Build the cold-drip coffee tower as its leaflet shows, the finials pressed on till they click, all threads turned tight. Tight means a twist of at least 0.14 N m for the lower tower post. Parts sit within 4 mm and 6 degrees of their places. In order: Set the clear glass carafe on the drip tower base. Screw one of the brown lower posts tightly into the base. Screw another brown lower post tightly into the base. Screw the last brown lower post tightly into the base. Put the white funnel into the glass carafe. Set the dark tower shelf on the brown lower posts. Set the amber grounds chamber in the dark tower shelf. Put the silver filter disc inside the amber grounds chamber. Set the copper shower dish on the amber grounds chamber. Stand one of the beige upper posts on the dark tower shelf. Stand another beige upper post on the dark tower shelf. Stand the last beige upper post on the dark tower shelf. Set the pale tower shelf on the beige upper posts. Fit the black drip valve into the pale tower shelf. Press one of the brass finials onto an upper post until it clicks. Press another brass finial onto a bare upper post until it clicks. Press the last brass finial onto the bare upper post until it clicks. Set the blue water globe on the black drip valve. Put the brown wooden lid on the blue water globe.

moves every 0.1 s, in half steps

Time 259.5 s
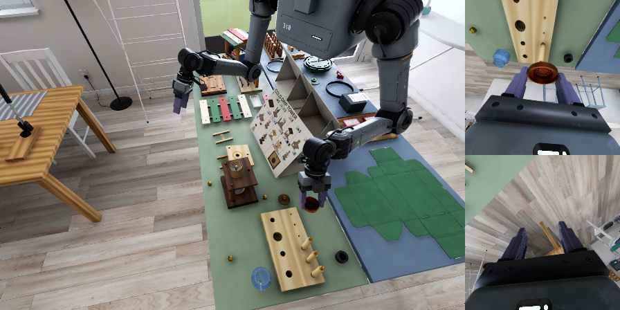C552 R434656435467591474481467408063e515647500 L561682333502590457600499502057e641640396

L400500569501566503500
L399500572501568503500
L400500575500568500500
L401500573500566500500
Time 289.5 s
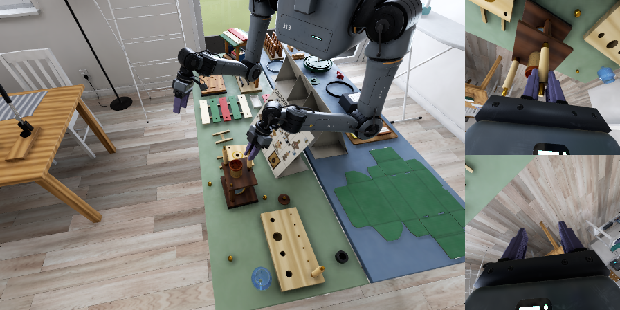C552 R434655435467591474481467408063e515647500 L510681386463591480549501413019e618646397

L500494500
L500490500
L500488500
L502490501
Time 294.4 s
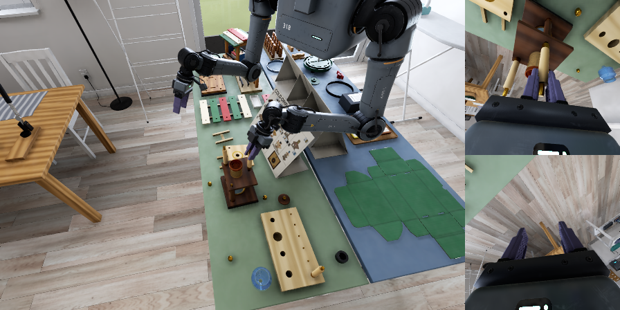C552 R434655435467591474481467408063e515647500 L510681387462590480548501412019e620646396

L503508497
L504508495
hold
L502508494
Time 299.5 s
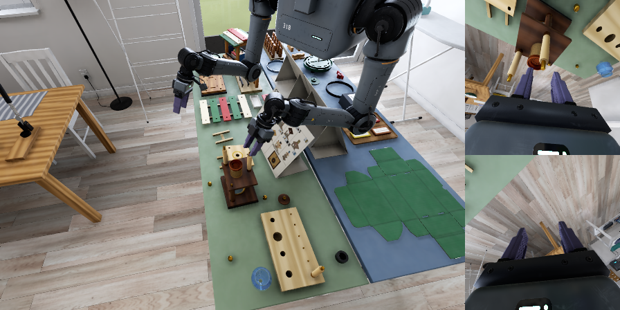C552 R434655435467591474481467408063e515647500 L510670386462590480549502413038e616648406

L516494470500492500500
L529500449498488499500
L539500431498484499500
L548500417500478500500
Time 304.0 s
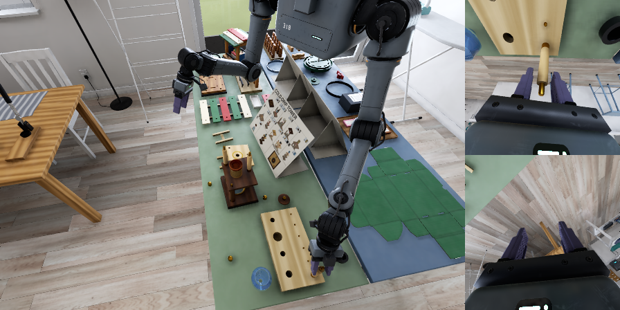C552 R434655435467591474481467408063e515647500 L570717285499591458600500498038e614643384

hold
hold
L500500500502500501462
hold
hold
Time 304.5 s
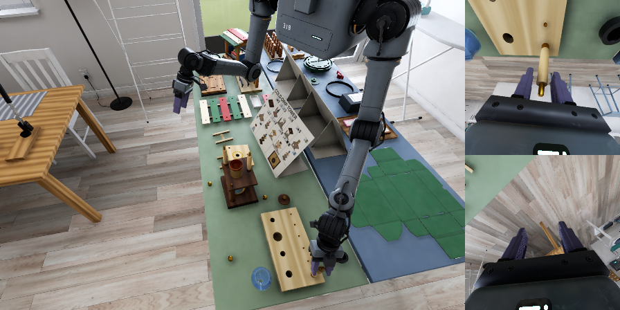C552 R434655435467591474481467408063e515647500 L570717285499591458600500499038e613643384

hold
hold
hold
hold
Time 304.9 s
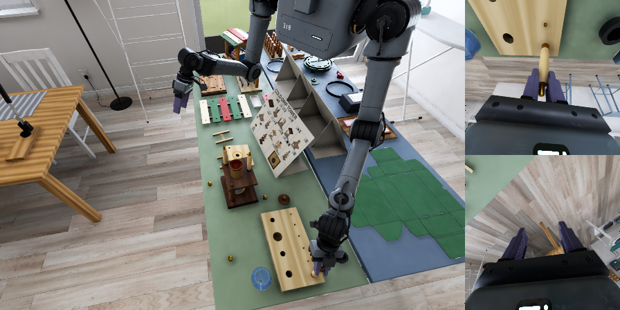C552 R434655435467591474481467408063e515647500 L570717285499591458600500498019e613643384

hold
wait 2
L500486500
L500468500
L497442503
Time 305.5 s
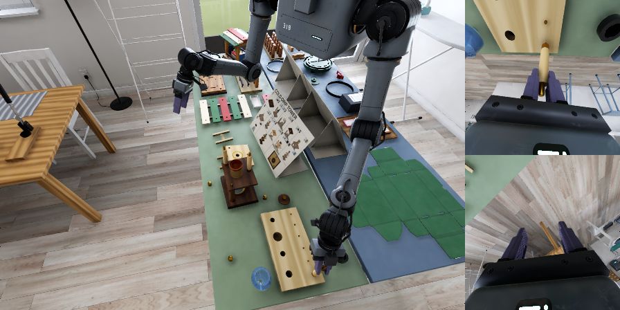C552 R434655435467591474481467408063e515647500 L570712285499591458600500498019e614643385

L491422510500502500500
L478412522500506500500
L460408540500510500500
L441404559500514500500
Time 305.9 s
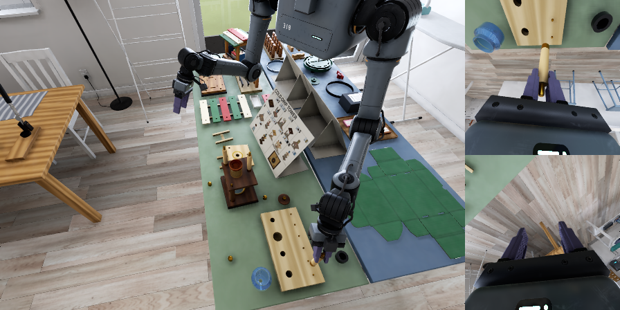C552 R434655435467591474481467408063e515647500 L564692292497591458600500492019e616645389

L428406573500516500500
L419412581500520500500
L414420584500524500500
L413444585500526500500
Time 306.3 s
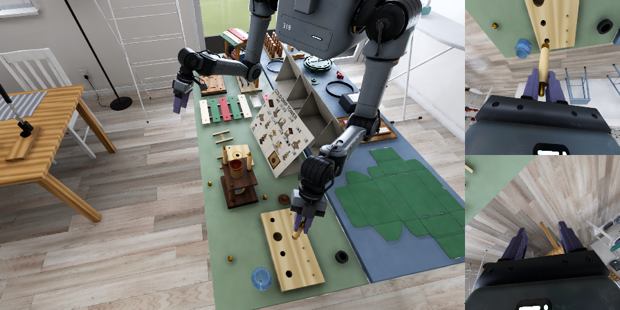C552 R434655435467591474481467408063e515647500 L546673310490590458597500476019e615646394

L413468585500526500500
L413488585502528501500
L413498585502528501500
L411500587500528500500
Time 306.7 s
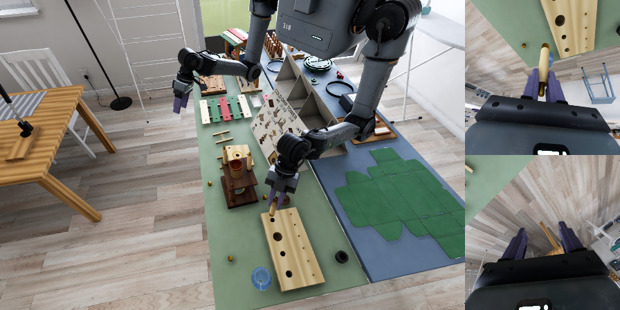C552 R434655435467591474481467408063e515647500 L527671329482591462590500457019e612646395

L413500585500528500500
L413500585502528501500
L415500586502526501500
L416500584500524500500
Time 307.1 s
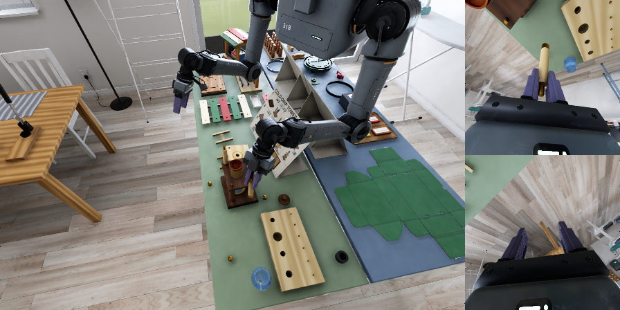C552 R434655435467591474481467408063e515647500 L508671348475591466580500439019e606646393

L418500583499522502500
L427500575499518502500
L440500562500514500500
L459500543502510501500
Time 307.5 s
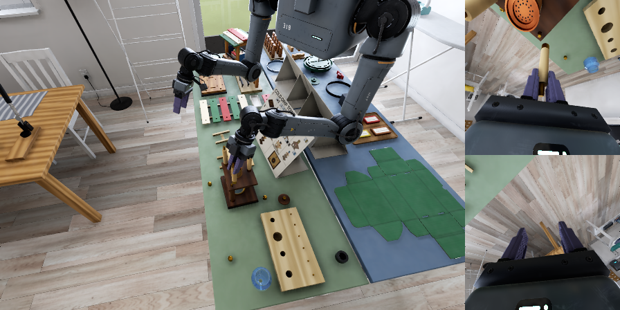C552 R434655435467591474481467408063e515647500 L493671363471590469571499430019e597644390

L475502526502506501500
L490512511500504500500
L497518503
L502514501
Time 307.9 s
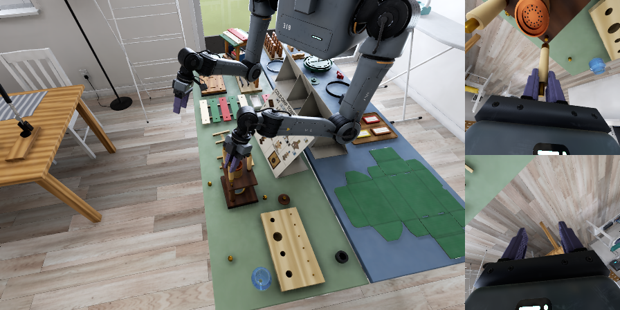C552 R435656435467591474481467408063e515647500 L491674366470591470570500428019e595644390

hold
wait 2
L501502498
L499506497
L500510500
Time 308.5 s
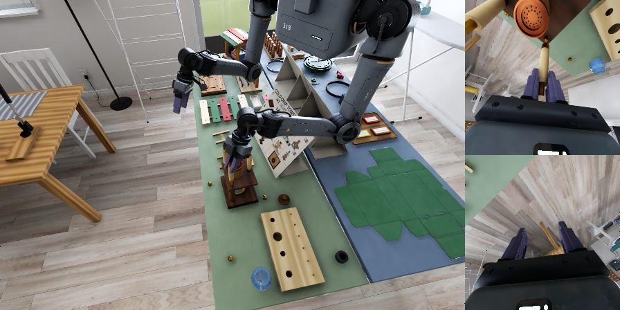C552 R434655435467591474481467408063e515647500 L491674366470591470570500428019e595644390

L500512500
L500512500
L500510500
L500510500
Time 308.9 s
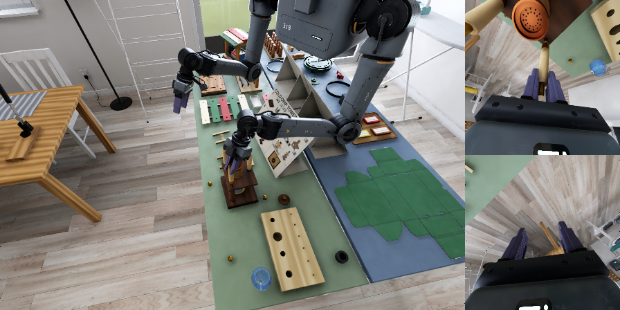C552 R434655435467591474481467408063e515647500 L491677366470591470570500428019e596644390

L501512498503500499500
L501510498
L500510500
L500510500
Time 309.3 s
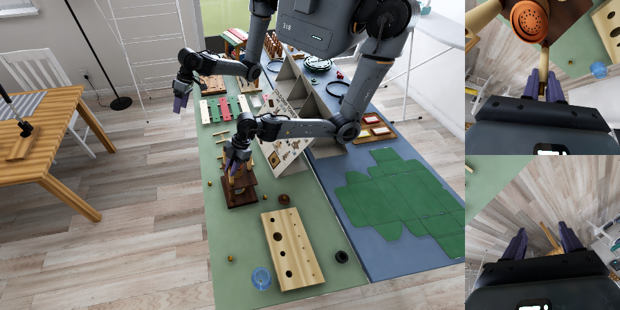C552 R434655435467591474481467408063e515647500 L491680365470591471570500428019e596644390

L500510500
L500510500
L500512500
L500512500
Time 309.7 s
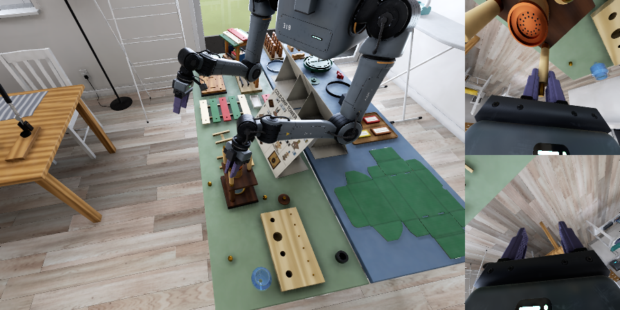C552 R434655435467591474481467408063e515647500 L491682365470591471570500428019e596644390

L500510500
L500510500
L500510500
L500506500
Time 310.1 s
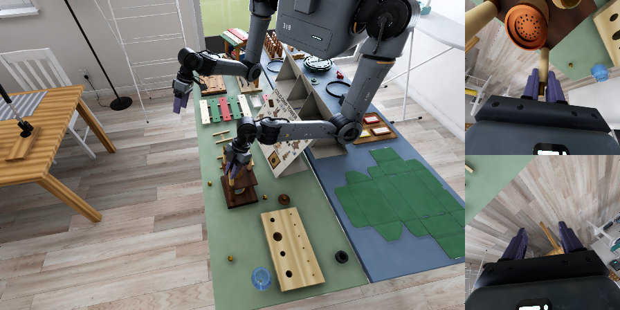C552 R434655435467591474481467408063e515647500 L491685365470591471570500428019e597644390

L500502500
hold
hold
L500502500500500500515
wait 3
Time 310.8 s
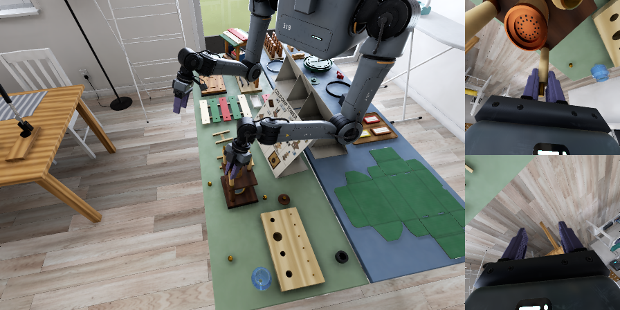C552 R434655435467591474481467408063e515647500 L491685365470591471570500428021e597644390

hold
hold
hold
hold
R508506501502494501514 L500488500
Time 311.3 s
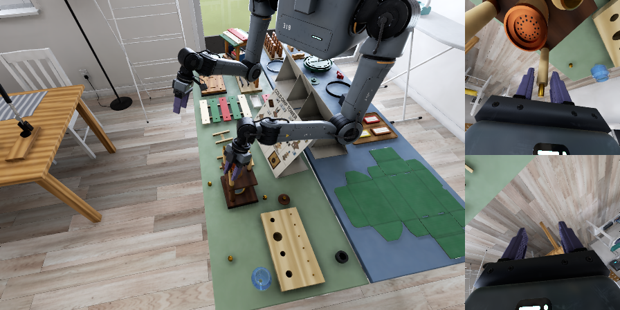C552 R435656435467591474482467407063e515647500 L491685365470591471570500428034e597644390

R519514500503486503500 L500472500
R535534501506474506500 L500448500
R551556504511462510500 L501430498
R570574504514448515500 L506418489499498504500
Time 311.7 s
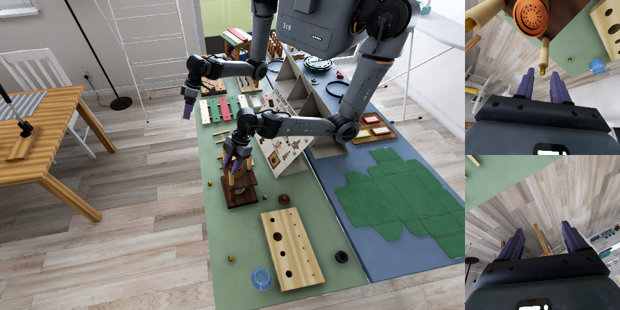C552 R444665435468591472507473404077e523649504 L491672365470591471570501428034e595644391

R584582502513436519500 L510412476499494508500
R594586501512428523500 L520412456498488512500
R596584502508426526500 L529410438498486518500e502504513
R596584502503426528500e540476603 L537408417497484522500e501506521
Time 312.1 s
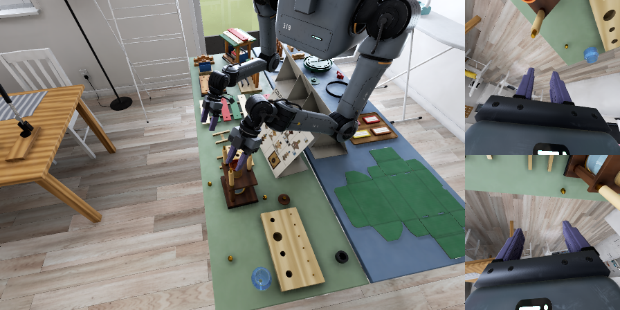C552 R465684435469587462560487421077e540647520 L496651354462586467575509435034e594645393

R597584500500426527500e510472611 L543412407495482523500e496504518
R599584499496426526500 L545416401494480525500
R601584499492426525500 L545426401494480525500
R601584499488426525500 L538448414493482521500
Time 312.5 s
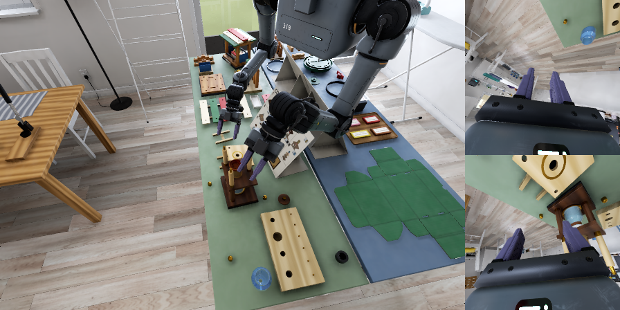C552 R487703435479580444595502468077e540640543 L506634332452577458581521446034e591646399

R597584500484428522500 L531470430492486518500
R588584501486436518500 L522486450493490515500
R573582503485448514500 L514496471495492509500
R554580501489462509500 L505498485
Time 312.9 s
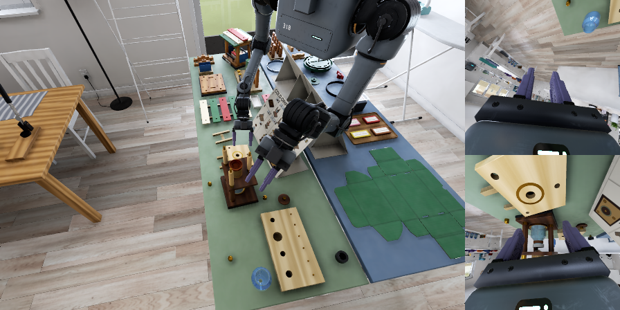C552 R506721436498571430598514511077e533638549 L511631323448570451583526450034e591646401

R535574501492474506500
R517552499495484503500
R504532499
R500516500
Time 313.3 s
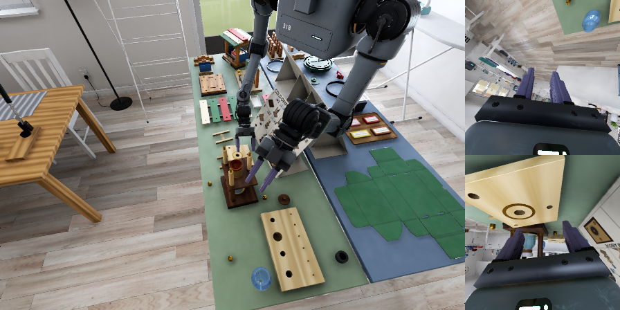C552 R509732435504569428597516520077e529640544 L510631322448570451583526450034e592646400

hold
hold
hold
hold
R497508501
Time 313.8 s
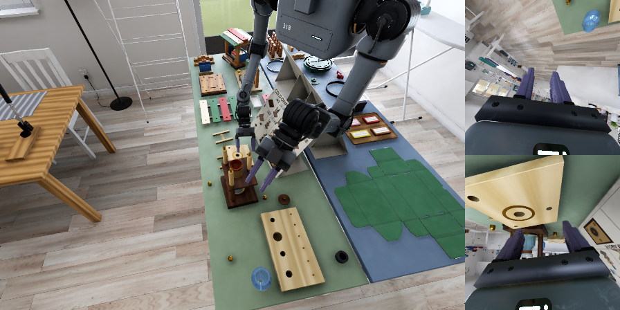C552 R509732435504569428597516520077e529641544 L510631322448570451583526450034e592646400

R497516501
R497526501
R497534501
R497530501
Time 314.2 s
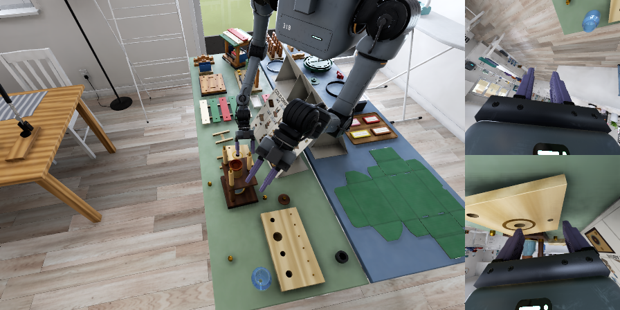C552 R509738436504569428597516520077e528642541 L510631322448570451583526450034e592646400

R500520500
R500510500
hold
hold
R500500500502500501460
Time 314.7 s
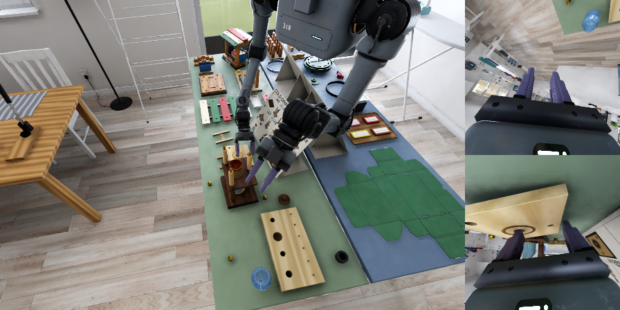C552 R509740436504569428597516520077e527643539 L510631322448570451583526450034e592646400

R500500500502500501460
R502500501500500500460
hold
hold
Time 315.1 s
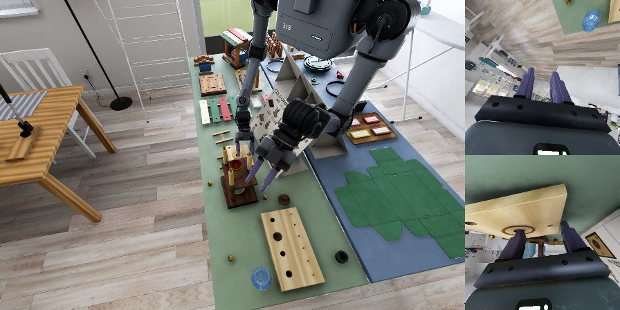C552 R509740436504569428597516520068e528643539 L510631323448570451583526450034e592646400

R500500500500500500460
R500502500500500500490
R500502500500500500490
R500502500500500500490
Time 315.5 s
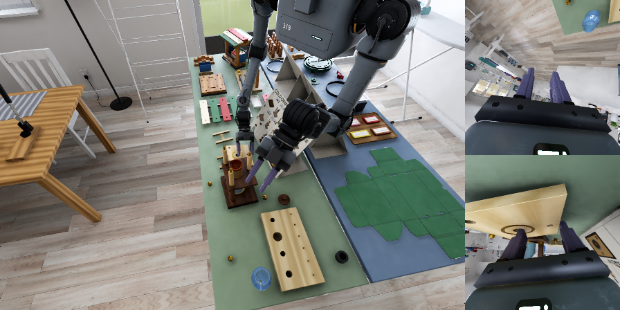C552 R509740436503569428597517520066e528643540 L510631323448570451583526450034e592646400

hold
hold
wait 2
R498488499
R498472499
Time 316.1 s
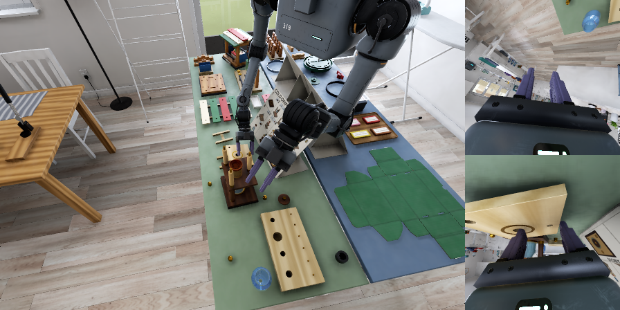C552 R509738436503570428597516520066e528642540 L510631322448570451583526450034e592646400

R498446499 L500500500
R500426500
R500416500501498498500
R498410499e503480537
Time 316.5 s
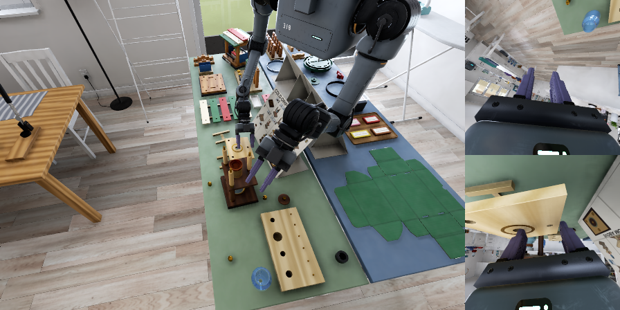C552 R509722436504570429597515521066e528638548 L510631322448570451583526450034e591646400

R498408499499498497500
R501410498499500496500
R499410497499500496500
R501410498499498496500
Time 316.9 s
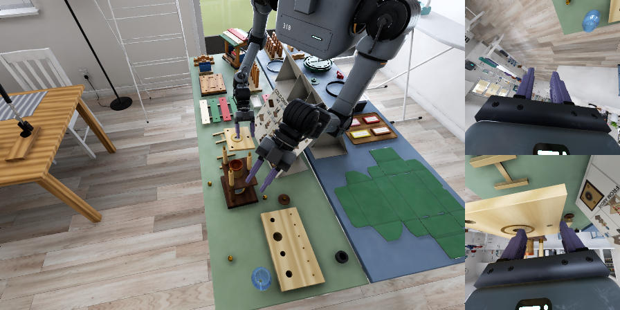C552 R509701436507570429597512521066e527634555 L510631322448570451583526450034e591646400

R501410498501498496500
R499410491502498494500
R498410474500498494500
R498410453499498496500
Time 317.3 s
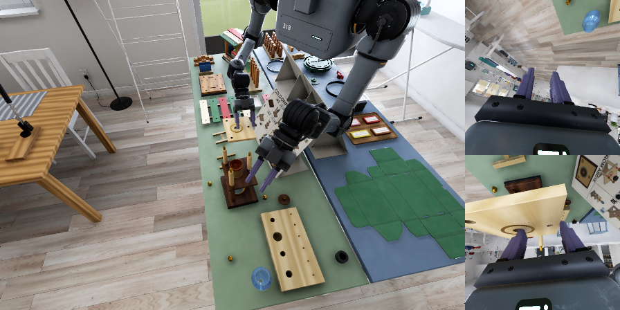C552 R509681432510570430597508522066e521633557 L510632323448570451583526450034e592646400

R498410428502496494500
R497410406502496494500
R495412393499498496500
R496422389502498494500e432530339
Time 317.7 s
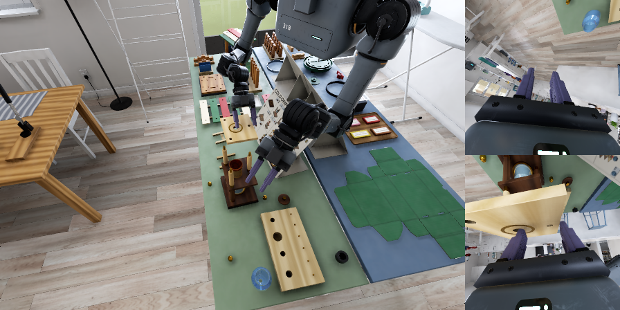C552 R508662412514570430597504524066e506642534 L510631322448570451583526450034e592646400

R497442387502498494500e434510346
R498462390501498496500e434490373
R498486409e459488405
R498504428501500498500
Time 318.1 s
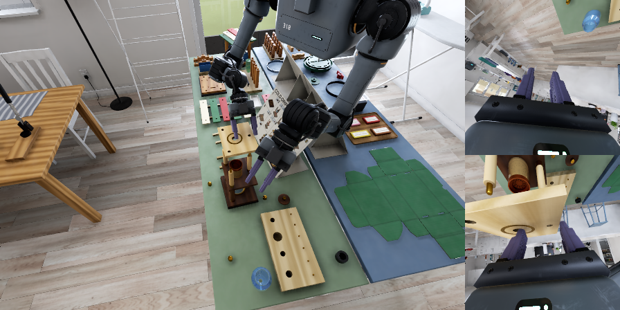C552 R507656389517571432597501525066e493641505 L510631322448570451583526450034e592646400

R501530452
R498546472499500497500
R499544489
R500534500
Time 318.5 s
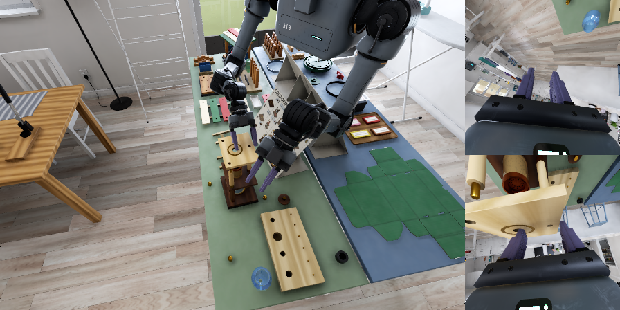C552 R507664384518571432597500525066e495642502 L510631322448570451583526450034e592646400

R499518502
hold
R500500500
hold
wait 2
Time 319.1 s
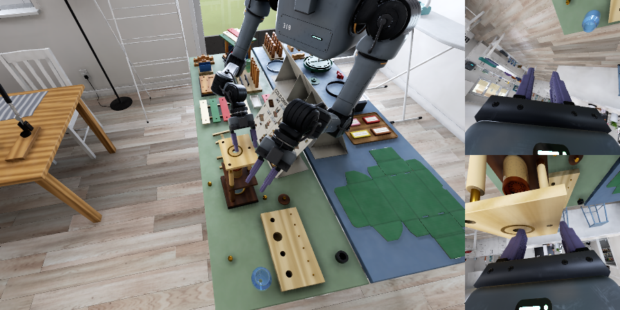C552 R507666384518571432597500525066e496643503 L510631322448570451583526450034e592646400

R500502500499500502500
R502506501
R503510499499500502500
R503510499499500504500
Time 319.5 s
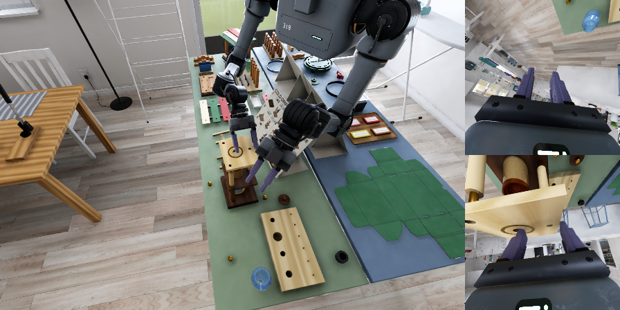C552 R508667384517571431597501525066e497643504 L510631322448570451583526450034e592646400

R501510498
R500510500
R500510500
R500510500
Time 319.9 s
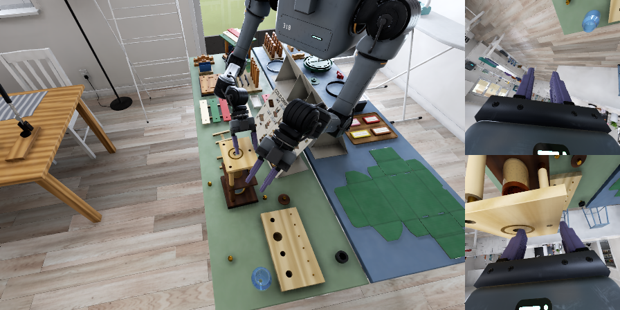C552 R508670384516571431597502525066e498643505 L510631322448570451583526450034e592646400

R500510500
R499512502
R499512502
R500510500
